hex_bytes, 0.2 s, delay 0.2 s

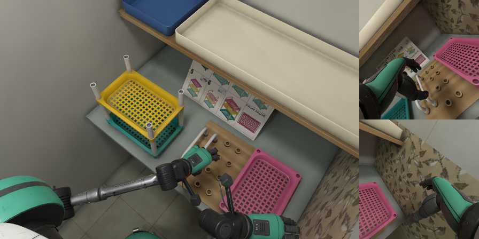R 241 772 118, 34 94 9, 94 -33 -11, 96, tips 15 -12 123, 21 106 124, 4 106 125, -13 107 122, -28 104 102. L 88 903 336, 20 95 22, -75 30 -59, 66, tips 15 -6 124, 24 -87 125, 6 -87 125, -10 -40 66, -22 -39 60. Camera 1094, 0 87 50, 100 0 0

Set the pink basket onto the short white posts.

8008008008008008000008008008008008008008008008008008008008008008009DE85295884989892C4EB800800800800800800800800800800800800800800800
